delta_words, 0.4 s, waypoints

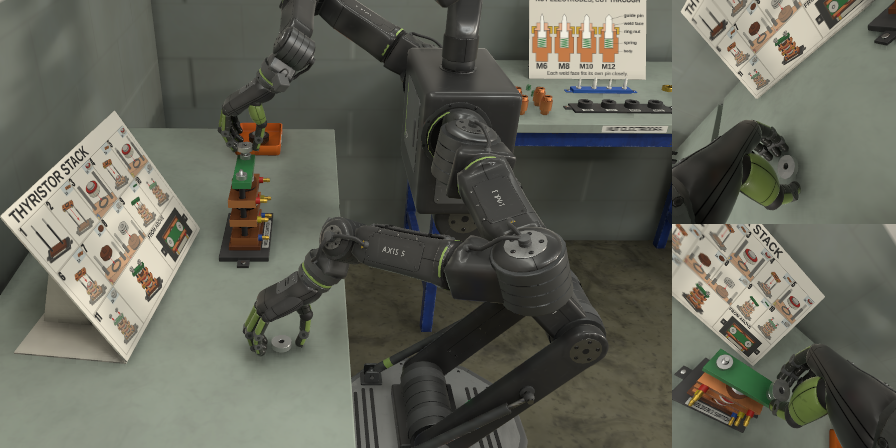R -175 558 1250, 1 100 6, -100 1 0, 25, tips 15 25 125, 21 66 125, 4 65 126, -12 59 122, -27 61 110. L -77 738 860, 1 100 -7, 100 -1 3, 46, tips 15 -17 124, 21 -77 125, 4 -77 125, -12 -78 121, -27 -80 109. Base. Camera 755, 1 51 86, 100 -2 0

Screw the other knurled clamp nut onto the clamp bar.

R right 1 up 1 near 1 tipaway 0 close 15t502514497i499488497m500496499r500501500l499501500 L right 0 tipaway 0 close 5t500496500i500504500m500505500r500505500l500504500 B500500500
